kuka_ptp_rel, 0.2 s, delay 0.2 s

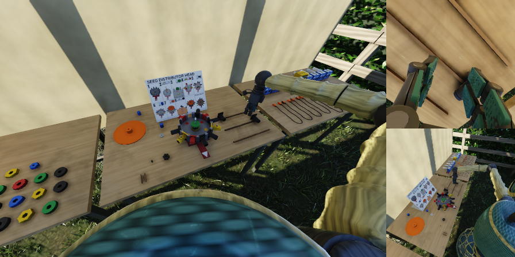R joints 100 59 70 91 95 79 -15, 791 -442 911, -1 0 -100, 71 -70 0, 50. Torso joints 645. Base. Head -4 48. Camera 129 -6 1492, 67 -4 -74, -6 -100 0

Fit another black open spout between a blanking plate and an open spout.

PTP_REL {A1 -0.25, A2 0.76, A3 -0.58, A4 -1.32, A5 0.04, A6 -0.33, A7 4.74}
